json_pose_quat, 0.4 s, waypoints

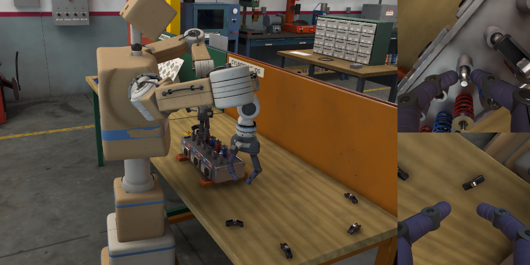R 291 -350 202, 0 0 -100, -65 76 0, 28, tips 0 -22 146, 0 22 146. L 306 135 134, -1 -1 -100, 57 82 -2, 12, tips 0 15 146, 0 -13 146. Base. Camera -116 -1287 750, 25 90 -37, 97 -26 3
{"right": {"position": [0.291, -0.350, 0.202], "rotation": [0.002, 0.348, -0.937, 0.000], "gripper": 0.028, "thumb": [0.000, -0.022, 0.146], "index": [0.000, 0.022, 0.146]}, "left": {"position": [0.306, 0.135, 0.134], "rotation": [0.004, -0.298, -0.955, 0.009], "gripper": 0.012, "thumb": [0.000, 0.015, 0.146], "index": [0.000, -0.013, 0.146]}, "base": [0.000, 0.000, 0.000]}

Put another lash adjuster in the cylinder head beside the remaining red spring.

{"right": {"rotation": [0.002, 0.348, -0.938, 0.000], "gripper": 0.027, "thumb": [0.000, -0.023, 0.146], "index": [0.000, 0.022, 0.147]}, "left": {"position": [0.306, 0.135, 0.149], "rotation": [0.003, -0.298, -0.955, 0.008], "gripper": 0.018, "thumb": [0.000, 0.017, 0.146], "index": [0.000, -0.018, 0.147]}}
